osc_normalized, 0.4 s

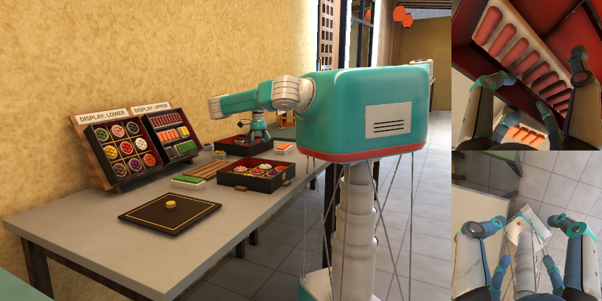R 327 -271 893, 0 -1 -100, -99 -10 0, 80, tips 0 -47 123, 47 0 123, 0 46 123, -46 0 123. L 483 170 822, 0 -1 -100, 86 51 -1, 87, tips 0 81 119, 30 0 123, 0 -19 91, -30 0 123. Base. Camera -928 861 1188, 91 -34 -24, -35 -93 -4

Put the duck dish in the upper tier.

[0.000, 0.000, 0.000, 0.000, 0.000, 0.000, -0.26, 0.000, 0.000, 0.000, 0.000, 0.000, 0.000, 0.000, 0.000, 0.000, 0.000, 0.000, 0.000, 0.003, 0.001, 0.139, 0.000, 0.000, 0.000, -0.29, 0.000, -0.048, 0.023, 0.000, 0.000, 0.000, 0.000, 0.000, 0.000, 0.000, 0.000, 0.000, 0.000, 0.000, 0.000]
